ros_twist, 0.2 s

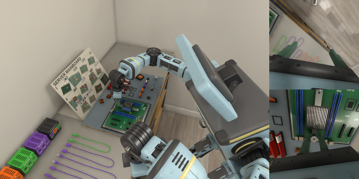R 533 -341 69, 0 1 -100, 17 98 1, 28. L 526 199 299, 0 0 -100, 0 100 0, 110. Base. Camera 585 462 947, -14 -71 -69, -98 18 0

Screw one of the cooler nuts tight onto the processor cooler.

right_twist: {linear: {x: 0.001, y: 0.002, z: 0.001}, angular: {x: -0.01, y: 0.00, z: -0.95}}
right_gripper: {position: 0.011}
left_twist: {linear: {x: 0.000, y: 0.000, z: 0.000}, angular: {x: 0.00, y: 0.00, z: 0.00}}
left_gripper: {position: 0.110}
cmd_vel: {linear: {x: 0.000, y: 0.000}, angular: {z: 0.00}}
